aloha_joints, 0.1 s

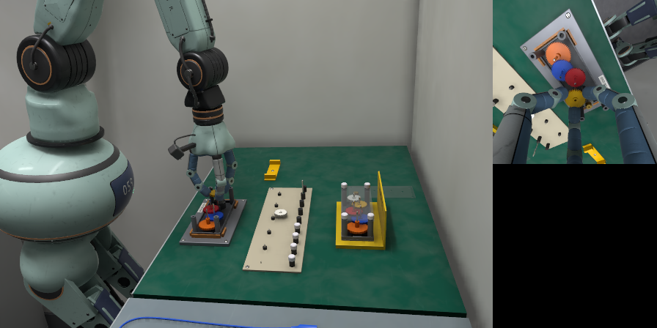R joints 21 24 134 8 16 -137, 305 -127 68, -1 0 -100, -33 95 0, 24, tips 0 -19 146, 18 10 146, -17 9 146. Torso joints 291. Base. Camera 426 -980 475, -6 92 -38, 100 3 -8
[0.369, 0.415, 2.343, 0.134, 0.279, -2.398, 0.17, 0.000, -0.019, 0.146, 0.018, 0.010, 0.146, -0.017, 0.009, 0.146, 0.291, 0.000, 0.000, 0.000]

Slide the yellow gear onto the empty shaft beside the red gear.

[0.368, 0.427, 2.341, 0.139, 0.269, -2.403, 0.06, 0.000, -0.015, 0.145, 0.012, 0.006, 0.143, -0.011, 0.006, 0.144, 0.291, 0.000, 0.000, 0.000]
